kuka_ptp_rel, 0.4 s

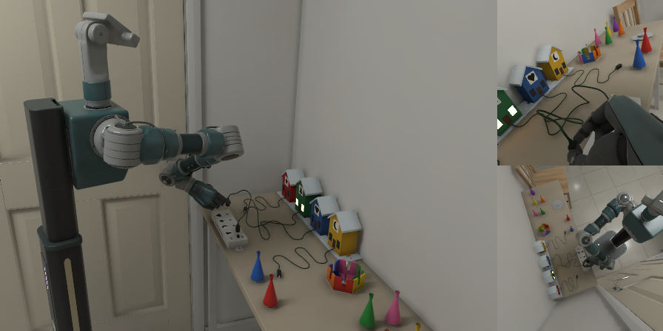R joints 82 -3 -126 100 -130 116 44, 484 12 93, 81 -4 -58, -5 -100 1, 1, tips 16 36 123, 16 59 125, 7 45 63, -10 43 56, -22 42 51. Torso joints 710. Base. Camera -304 -1276 829, 53 77 -37, 83 -56 3

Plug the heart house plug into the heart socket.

PTP_REL {A1 0.59, A2 -0.62, A3 -0.63, A4 -0.19, A5 1.03, A6 -0.22, A7 0.80}
GRIP(0.0)
